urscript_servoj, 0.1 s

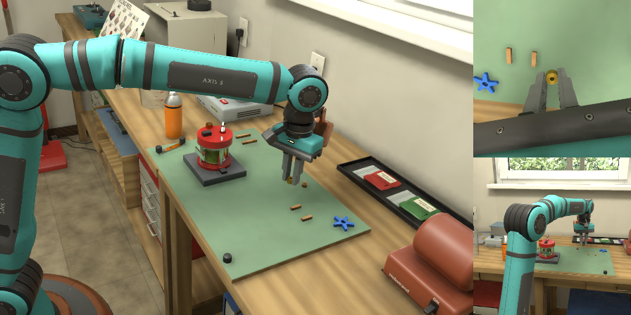R joints 39 10 88 0 82 -42, 601 -443 83, 0 -1 -100, -5 100 -1, 16. Camera -95 -883 621, 64 57 -52, 69 -72 6
servoj([0.6852, 0.1689, 1.5359, -0.0033, 1.4293, -0.7385])
rq_move(217)

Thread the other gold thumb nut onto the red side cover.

servoj([0.6145, 0.0683, 1.5903, 0.0038, 1.4828, -1.1222])
rq_move(254)
